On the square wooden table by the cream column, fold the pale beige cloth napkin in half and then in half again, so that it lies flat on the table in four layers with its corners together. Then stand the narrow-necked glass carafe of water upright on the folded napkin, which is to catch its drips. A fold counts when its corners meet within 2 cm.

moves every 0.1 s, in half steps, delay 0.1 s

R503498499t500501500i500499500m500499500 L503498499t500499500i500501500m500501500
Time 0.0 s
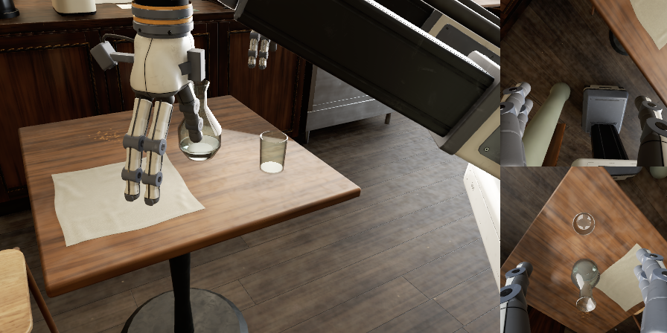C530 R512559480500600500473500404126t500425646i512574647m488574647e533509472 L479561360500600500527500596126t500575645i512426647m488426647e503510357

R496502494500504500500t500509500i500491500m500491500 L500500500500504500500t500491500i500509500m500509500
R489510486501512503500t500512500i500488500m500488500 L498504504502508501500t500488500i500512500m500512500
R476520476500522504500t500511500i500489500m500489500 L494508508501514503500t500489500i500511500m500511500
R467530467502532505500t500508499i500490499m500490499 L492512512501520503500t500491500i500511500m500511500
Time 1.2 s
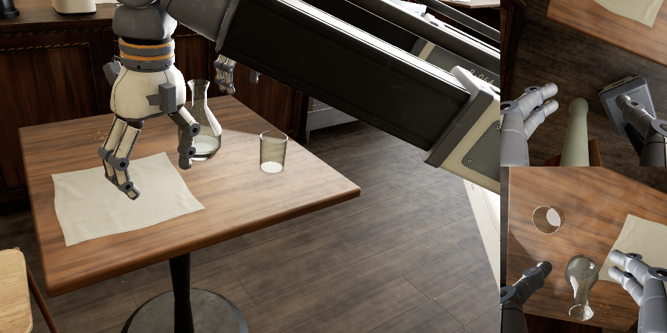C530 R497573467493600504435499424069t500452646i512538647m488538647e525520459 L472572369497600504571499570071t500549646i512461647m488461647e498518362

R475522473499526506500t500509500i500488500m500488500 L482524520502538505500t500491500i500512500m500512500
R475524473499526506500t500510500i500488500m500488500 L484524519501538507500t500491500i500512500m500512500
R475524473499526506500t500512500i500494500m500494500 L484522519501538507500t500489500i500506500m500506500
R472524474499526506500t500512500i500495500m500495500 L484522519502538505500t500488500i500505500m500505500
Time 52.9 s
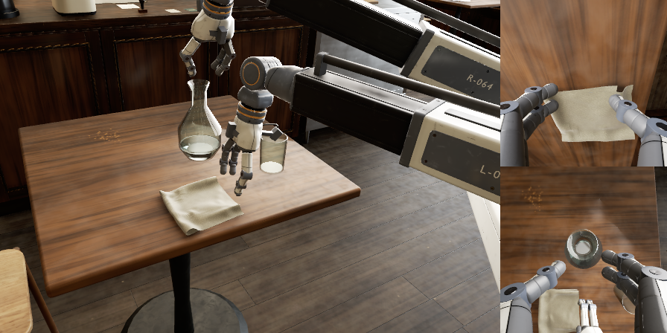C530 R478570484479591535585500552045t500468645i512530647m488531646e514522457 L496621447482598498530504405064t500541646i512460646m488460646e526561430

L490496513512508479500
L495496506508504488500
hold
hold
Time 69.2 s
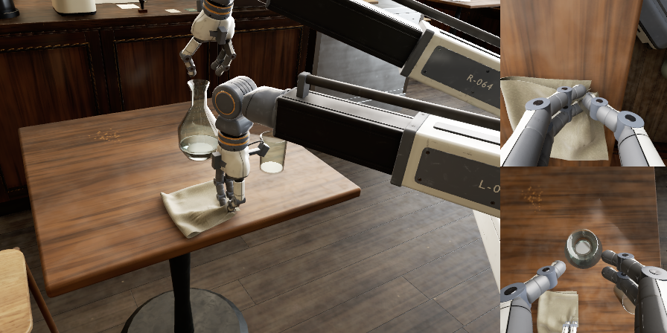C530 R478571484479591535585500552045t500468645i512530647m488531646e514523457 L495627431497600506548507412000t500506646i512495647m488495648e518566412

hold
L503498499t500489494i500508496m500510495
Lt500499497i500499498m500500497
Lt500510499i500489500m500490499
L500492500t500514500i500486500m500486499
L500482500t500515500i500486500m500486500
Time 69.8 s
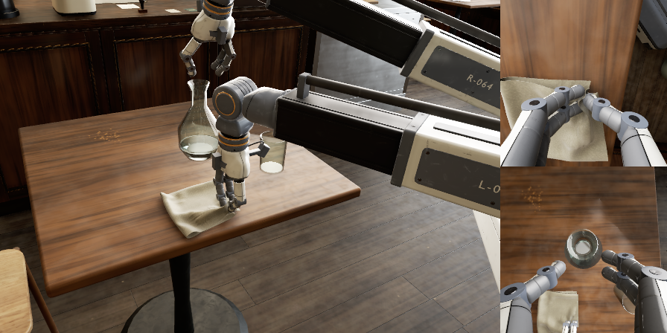C530 R478571484479591535585500552045t500468645i512530647m488531646e514523457 L495627431497600506548507412002t500510645i512491646m488491646e518566412

L499472497t500508500i500493500m500492500
L499466497t500502500
L497466497
L497476497
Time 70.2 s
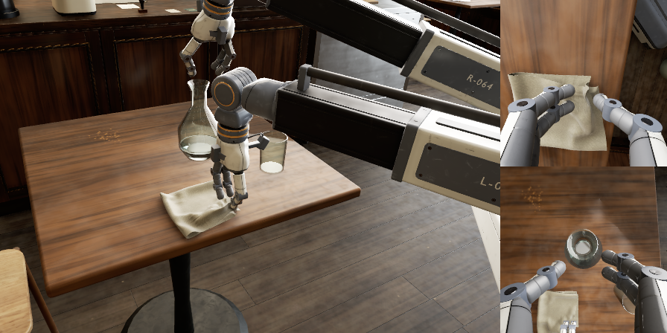C530 R478571484479591535585500552045t500468645i512530647m488531646e514523457 L495622430497600506548507412023t500521645i512481646m488481646e518562412

hold
hold
hold
L505504503
L511516505503500503500
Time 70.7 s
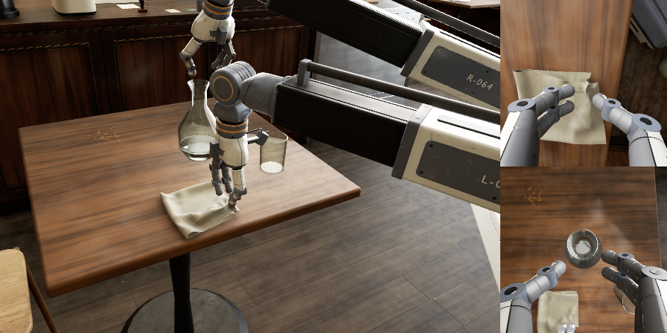C530 R478571484479591535585500552045t500468645i512530647m488531646e514523457 L494620430497600506548507412022t500520645i512481646m488481646e517560412

L513528506505500504500
L508534502
L503532499
L501522498
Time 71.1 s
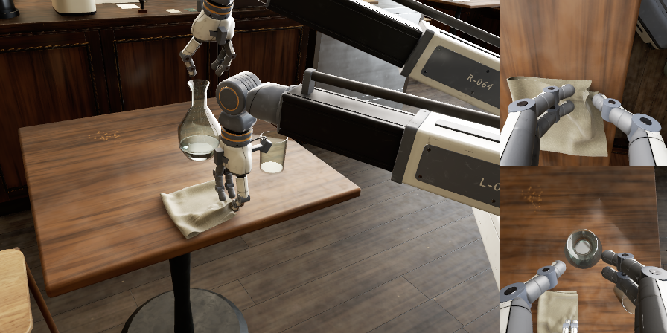C530 R478571484479591535585500552045t500468645i512530647m488531646e514523457 L496626431495600508548509413022t500520645i512481646m488481646e520565412

L503512499
hold
L500504500t500502501
L499502502
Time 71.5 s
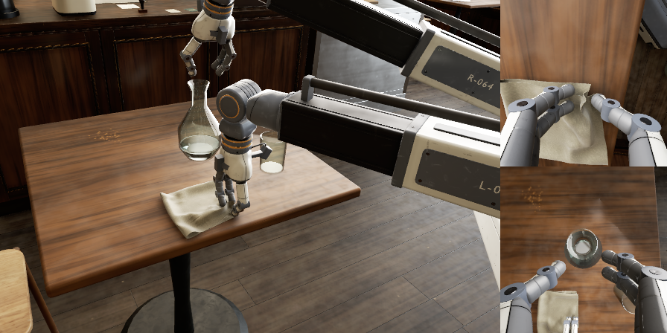C530 R478570484479591535585500552045t500468645i512530647m488531646e514523457 L496628431495600508548509413021t500518644i512481646m488481646e520567412

hold
L502502501t500503502
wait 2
Lt500497501i500505500m500504500
L498502504t500496500
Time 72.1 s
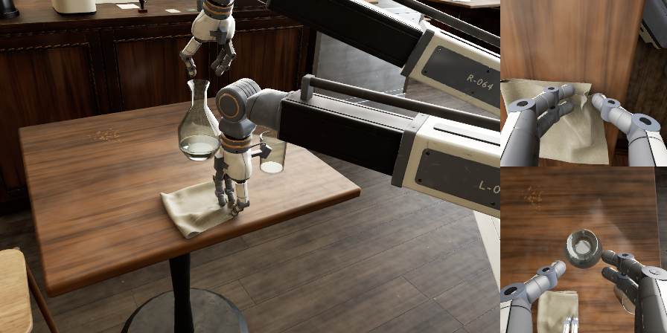C530 R478570484479591535585500552045t500468645i512530647m488531646e514523457 L496628431495600508548509413021t500519645i512481646m488481646e520567412

L497502507m500504500
Lt500497499
L501500503t500494498i500504499m500505499
Lt500491497i500507498m500507498
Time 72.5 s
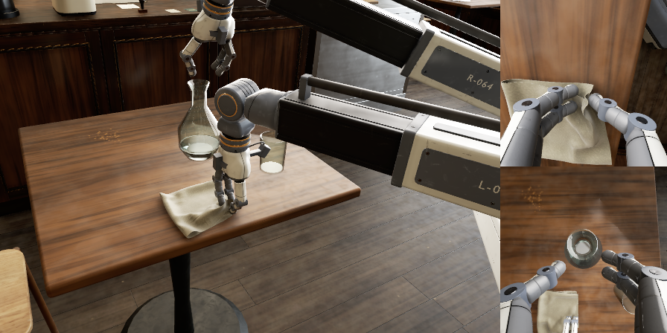C530 R478570484479591535585500552045t500468645i512530647m488531646e514523457 L495628432495600508548509413012t500514645i512486646m488485646e519567413

hold
Lt500496499i500504499m500503499
Lt500500501i500501500
L501494498t500502502i500499501m500499501
L501484498t500503502i500498501
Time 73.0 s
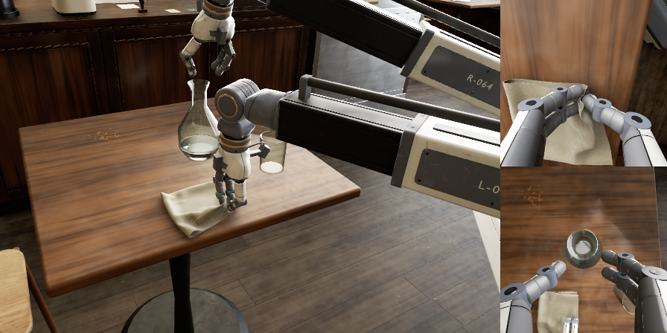C530 R478570484479591535585500552045t500468645i512530647m488531646e514523457 L495628432495600508548510413000t500507643i512492645m488490645e519567413

L498474499
L491478505m500499501
L486488511
L487504514t500506501i500496501m500497501
